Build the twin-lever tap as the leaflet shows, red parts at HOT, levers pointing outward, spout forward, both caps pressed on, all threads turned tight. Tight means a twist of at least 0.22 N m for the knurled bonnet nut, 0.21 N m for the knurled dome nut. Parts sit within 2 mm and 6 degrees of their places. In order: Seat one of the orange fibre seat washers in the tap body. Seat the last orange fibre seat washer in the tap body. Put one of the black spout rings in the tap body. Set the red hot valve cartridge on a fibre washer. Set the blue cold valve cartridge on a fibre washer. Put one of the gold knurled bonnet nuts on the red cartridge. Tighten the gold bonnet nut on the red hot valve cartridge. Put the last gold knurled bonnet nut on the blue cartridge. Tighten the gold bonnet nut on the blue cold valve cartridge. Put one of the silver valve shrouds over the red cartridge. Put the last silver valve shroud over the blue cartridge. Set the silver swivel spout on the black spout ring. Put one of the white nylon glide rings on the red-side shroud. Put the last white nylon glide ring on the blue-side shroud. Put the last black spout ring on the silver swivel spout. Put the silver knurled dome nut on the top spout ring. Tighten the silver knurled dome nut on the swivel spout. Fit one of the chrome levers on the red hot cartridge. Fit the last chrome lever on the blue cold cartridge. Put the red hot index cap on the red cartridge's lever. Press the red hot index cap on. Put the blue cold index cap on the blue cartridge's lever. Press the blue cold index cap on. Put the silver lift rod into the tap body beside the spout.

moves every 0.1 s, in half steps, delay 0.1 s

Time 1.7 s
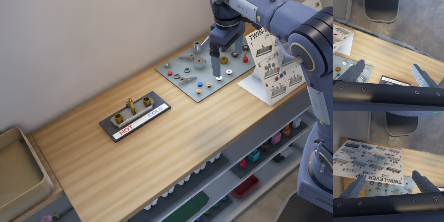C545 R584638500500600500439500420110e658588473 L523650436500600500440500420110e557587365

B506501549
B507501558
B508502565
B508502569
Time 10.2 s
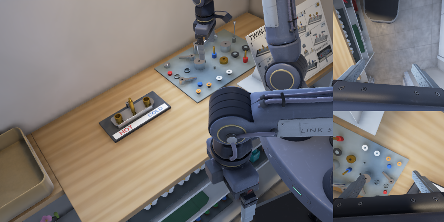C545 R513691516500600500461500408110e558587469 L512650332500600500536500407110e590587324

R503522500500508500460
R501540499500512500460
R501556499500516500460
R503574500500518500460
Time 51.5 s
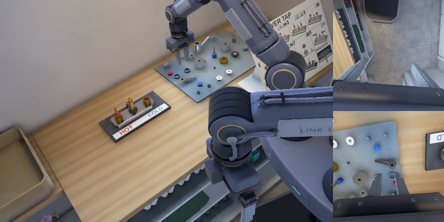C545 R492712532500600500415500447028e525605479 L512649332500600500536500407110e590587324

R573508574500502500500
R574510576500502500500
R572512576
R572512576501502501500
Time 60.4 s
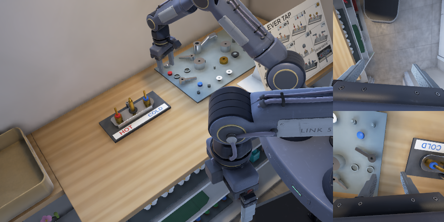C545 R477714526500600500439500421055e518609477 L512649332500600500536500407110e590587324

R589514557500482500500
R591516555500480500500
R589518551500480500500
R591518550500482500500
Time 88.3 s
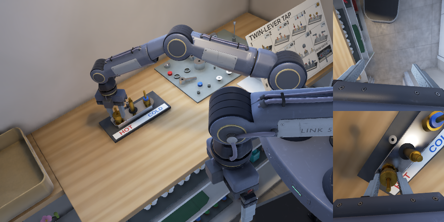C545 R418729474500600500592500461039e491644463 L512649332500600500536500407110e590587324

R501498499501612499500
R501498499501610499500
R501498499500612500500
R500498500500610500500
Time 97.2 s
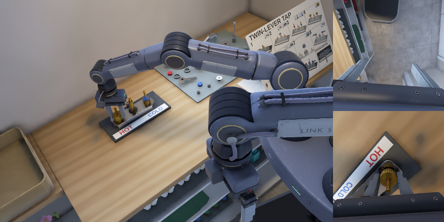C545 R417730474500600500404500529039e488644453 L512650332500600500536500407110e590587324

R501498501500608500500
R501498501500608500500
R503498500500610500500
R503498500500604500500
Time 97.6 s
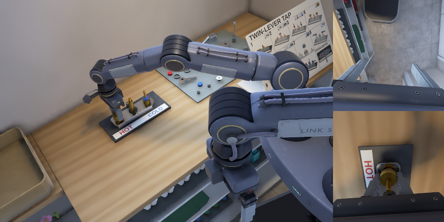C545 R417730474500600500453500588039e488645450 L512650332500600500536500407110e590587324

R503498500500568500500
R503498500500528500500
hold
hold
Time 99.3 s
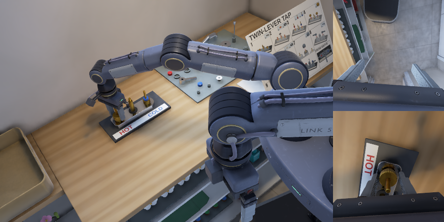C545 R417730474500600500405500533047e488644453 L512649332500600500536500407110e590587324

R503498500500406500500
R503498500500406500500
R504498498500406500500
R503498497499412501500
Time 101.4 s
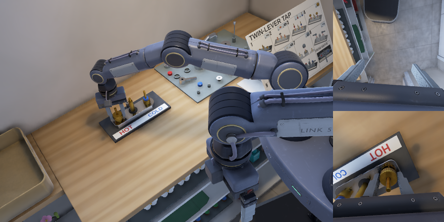C545 R418730474500600500401500484040e489643455 L512650332500600500536500407110e590587324

hold
hold
R501498499500516500500
R501498499500530500500
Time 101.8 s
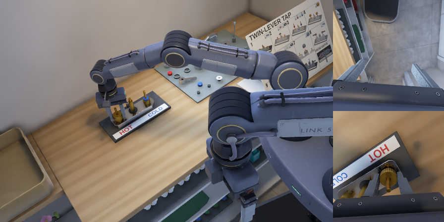C545 R417730474500600500400500491040e489644455 L512649332500600500536500407110e590587324

R501498499500522500500
R501498496500508500500
hold
hold
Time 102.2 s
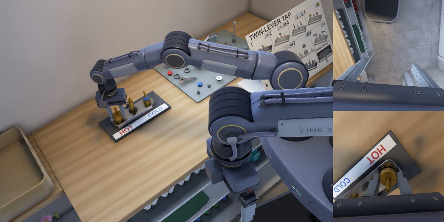C545 R418730474500600500400500498039e489644455 L512649332500600500535500407110e590587324

R501498499500516500500
R501498499500528500500
R501498499500524500500
hold
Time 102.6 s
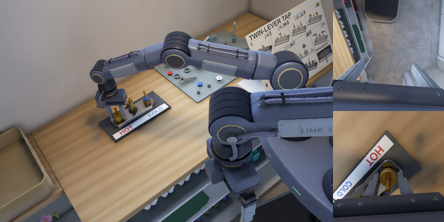C545 R418730474500600500401500510040e488644454 L512649332500600500536500407110e590587324

hold
R501498499499502501510
R501498499499502501508
hold
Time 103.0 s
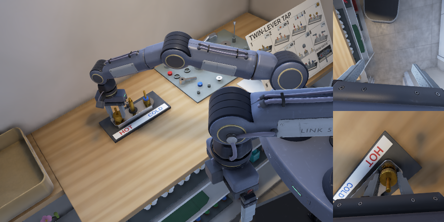C545 R418730474500600500401500511039e489644454 L512650332500600500536500407110e590587324

hold
R503498500500502500500
hold
R503494500
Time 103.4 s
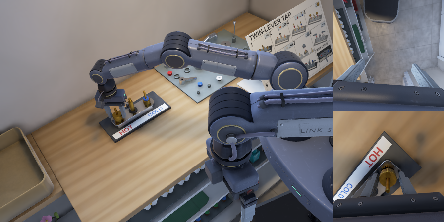C545 R417730474500600500401500512048e488644454 L512650332500600500536500407110e590587324

R503480500
R503460500
R504438498
R509422503500498500507e511464491
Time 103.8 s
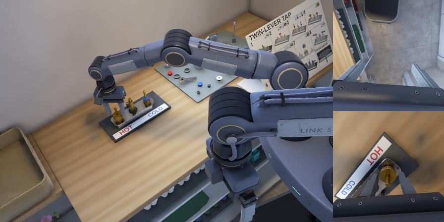C545 R417722474500600500401500512048e490640454 L512650332500600500536500407110e590587324

R530424520500488500500e524442498
R558434541500476500500
R578458554500472500500
R588476561500470500500
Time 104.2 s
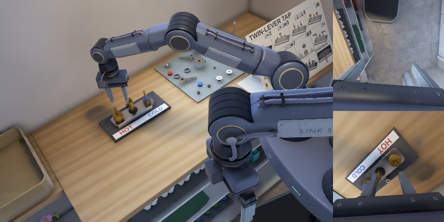C545 R430709483500600500400500495055e497624456 L512649332500600500535500407110e590587324

R591488564501470499500
R591492564501470499500
R592496562500470500500
R594498561500470500500
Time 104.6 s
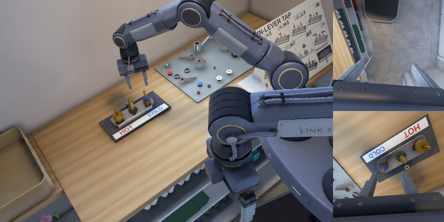C545 R450708497500600500404499473055e509612464 L512650332500600500536500407110e590587324

R594500561500470500500
R591502561500470500500
R594504561501470499500
R595504559501470499500
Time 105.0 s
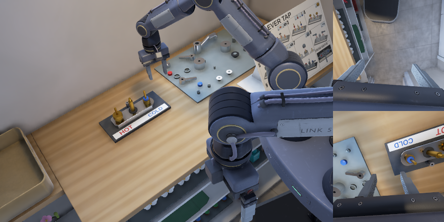C545 R467709509500600500411500454055e519605471 L512649332500600500536500407110e590587324

R597504561500470500500
R595506559500470500500
R595508559500470500500
R595508557500470500500
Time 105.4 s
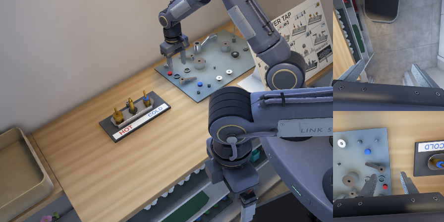C545 R487711522500600500423500436055e528602478 L512649332500600500536500407110e590587324

R595508557500470500500
R595508554501470499500
R595510554501470499500
R599512555500470500500
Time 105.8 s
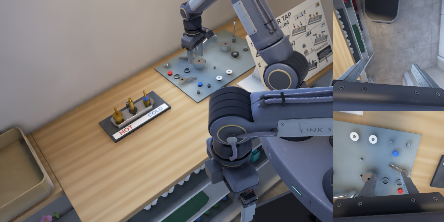C545 R507713534500600500440500420055e535601483 L512650332500600500536500407110e590587324

R596512552500470500500
R598512551500470500500
R599514552500470500500
R598514551500470500500
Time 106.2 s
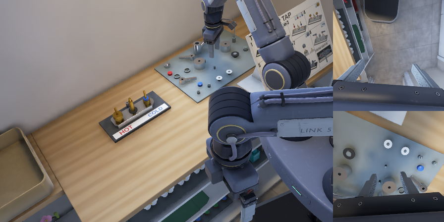C545 R530717547500600499461500408055e541604490 L512650332500600500536500407110e590587324

R602514549501468499500
R602516546503468500500
R599518544501470501500
R599520541500470500500
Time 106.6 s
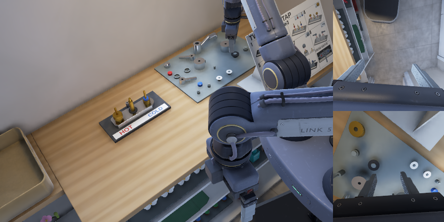C545 R549720556500600500480500402055e547608498 L512649332500600500536500407110e590587324

R600522539500470500500
R600526537500470500500
R589528528500474500500
R576530519501476499500
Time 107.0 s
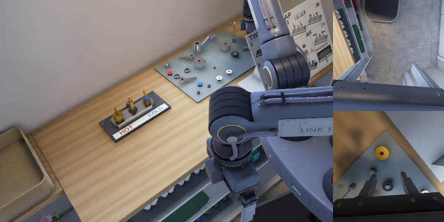C545 R569726564500600499501499400055e556615507 L512649332500600500536500407110e590587324

R551530510503482500500
R527528503501488501500
R514518500500494500500
hold
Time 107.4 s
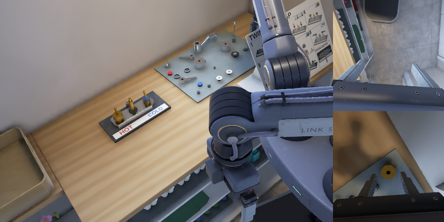C545 R577732565500600500511500401055e560619511 L512649332500600500536500407110e590587324

hold
hold
hold
R500512500
R500528500
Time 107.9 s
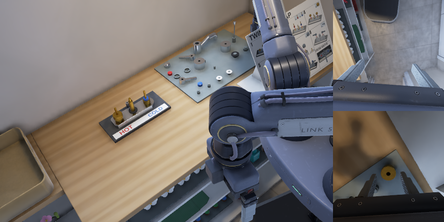C545 R577733565500600500511500401055e560620511 L512649332500600500536500407110e590587324

R501534499
R501526499
R500514497
hold
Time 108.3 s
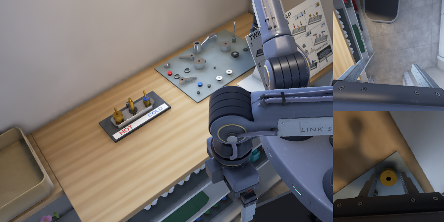C545 R577739565500600500511500401055e560624514 L512649332500600500535500407110e590587324

hold
R501498499500500500476
hold
hold
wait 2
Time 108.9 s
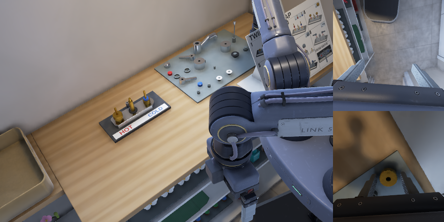C545 R577739565500600500511500401039e560624514 L512649332500600500536500407110e590587324

hold
hold
hold
R501482499
R494464495
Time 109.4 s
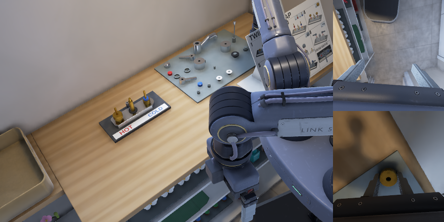C545 R577737565500600500511500401039e560623513 L512649333500600500536500407110e590587324

R473454482500496500500
R447456469500492500500
R424458458500492500500
R412464450500492500500
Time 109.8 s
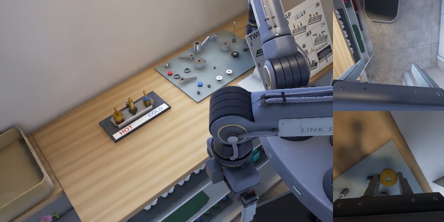C545 R566729560500600500515500401039e555614506 L512649332500600500536500407110e590587324

R409468448500490500500
R406472448500490500500
R406474448499492501500
R406476448499492501500
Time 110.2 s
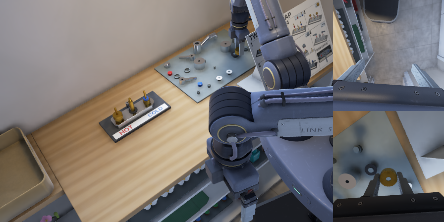C545 R543722547500600500522500403039e548606496 L512649332500600500536500407110e590587324

R406478448500490500500
R405480446500490500500
R405480446500490500500
R409480448499492501500
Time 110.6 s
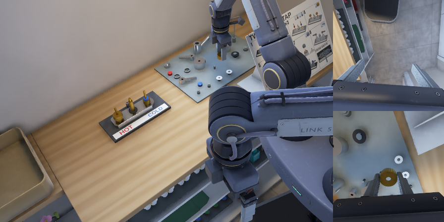C545 R525719538501600500529500404039e543601489 L512649332500600500536500407110e590587324

R408480446499492501500
R406482448500490500500
R408484449500490500500
R409484448500490500500
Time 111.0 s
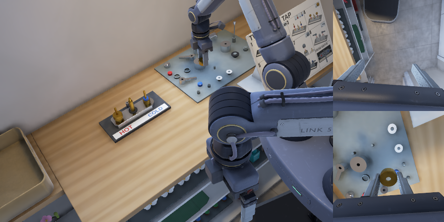C545 R505715526501600500535500406039e539600484 L512650332500600500536500407110e590587324

R406484448499490501500
R406484448499492501500
R405486446501492501500
R405488446501490501500
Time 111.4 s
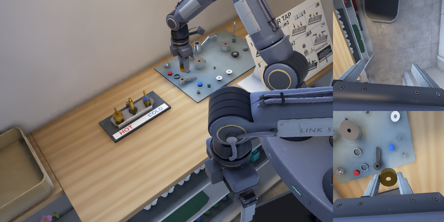C545 R481712514500600500542500409039e532602481 L512650332500600500536500407110e590587324

R405488446500490500500
R406490448499490501500
R408492446499492501500
R409496448500492500500
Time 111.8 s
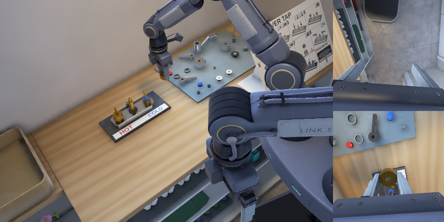C545 R463711504500600499548499412039e522607478 L512649332500600500536500407110e590587324

R419500454501492501500
R429506458500492503500
R451512470
R471516484500496500500
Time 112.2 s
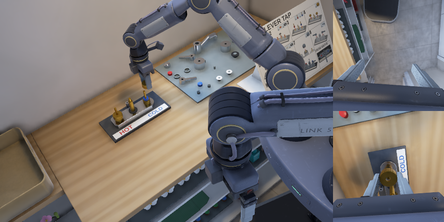C545 R447713495500600500552500415039e512614475 L512650332500600500536500407110e590587324

R487512493
hold
hold
R504496498
R504498498
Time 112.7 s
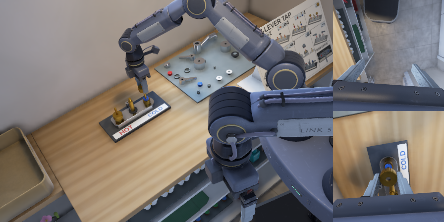C545 R446714494500600500553500415039e510616475 L512649332500600500536500407110e590587324

R503506500
R504514501
R504518501
R504518498
